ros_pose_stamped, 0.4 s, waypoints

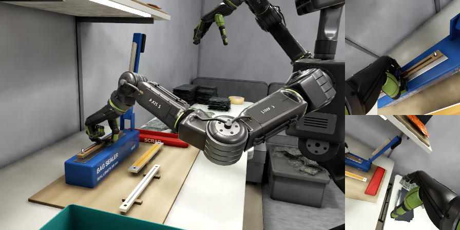R 423 69 405, 0 0 -100, 100 0 0, 96, tips 15 -12 123, 21 106 124, 4 106 125, -13 107 122, -28 104 102. L 592 465 82, 1 0 -100, -97 -25 -1, 6, tips 18 -32 106, 18 -61 107, 6 -45 62, -10 -42 56, -22 -42 51. Base. Camera 39 1050 385, 46 -85 -25, -87 -48 4
right_pose: {position: {x: 0.4229, y: 0.0689, z: 0.4051}, orientation: {x: 0.707, y: 0.707, z: -0.001, w: 0.001}}
right_gripper: {position: 0.0960}
right_thumb: {thumb_x: 0.0149, thumb_y: -0.0121, thumb_z: 0.1231}
right_index: {index_x: 0.0211, index_y: 0.1057, index_z: 0.1242}
right_middle: {middle_x: 0.0039, middle_y: 0.1063, middle_z: 0.1253}
right_ring: {ring_x: -0.0125, ring_y: 0.1067, ring_z: 0.1216}
right_little: {little_x: -0.0281, little_y: 0.1044, little_z: 0.1022}
left_pose: {position: {x: 0.5916, y: 0.4650, z: 0.0824}, orientation: {x: -0.790, y: 0.613, z: -0.003, w: 0.001}}
left_gripper: {position: 0.0062}
left_thumb: {thumb_x: 0.0176, thumb_y: -0.0322, thumb_z: 0.1060}
left_index: {index_x: 0.0180, index_y: -0.0614, index_z: 0.1074}
left_middle: {middle_x: 0.0061, middle_y: -0.0453, middle_z: 0.0624}
left_ring: {ring_x: -0.0101, ring_y: -0.0419, ring_z: 0.0563}
left_little: {little_x: -0.0220, little_y: -0.0415, little_z: 0.0510}
base: {forward: 0.0000, left: 0.0000, turn_left: 0.000}

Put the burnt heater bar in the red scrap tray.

right_thumb: {thumb_x: 0.0149, thumb_y: -0.0120, thumb_z: 0.1231}
left_pose: {position: {x: 0.5909, y: 0.4648, z: 0.0885}, orientation: {x: -0.790, y: 0.613, z: -0.004, w: 0.001}}
left_gripper: {position: 0.0000}
left_thumb: {thumb_x: 0.0175, thumb_y: -0.0349, thumb_z: 0.1045}
left_index: {index_x: 0.0181, index_y: -0.0573, index_z: 0.1058}
left_middle: {middle_x: 0.0061, middle_y: -0.0454, middle_z: 0.0623}
left_ring: {ring_x: -0.0102, ring_y: -0.0422, ring_z: 0.0561}
left_little: {little_x: -0.0216, little_y: -0.0416, little_z: 0.0511}
base: {forward: 0.0001, left: 0.0000, turn_left: 0.000}
